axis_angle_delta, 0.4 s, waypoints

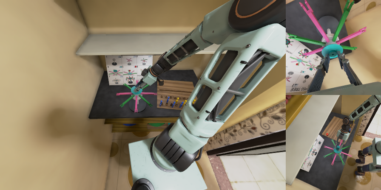R 447 56 238, 22 52 -82, -92 39 0, 31. Camera -7 118 753, 59 -13 -80, -22 -98 0

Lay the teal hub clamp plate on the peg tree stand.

position: 0.2 0.2 -0.9; rotation: -0.99 -0.14 0.03 0.1; gripper: 2.6
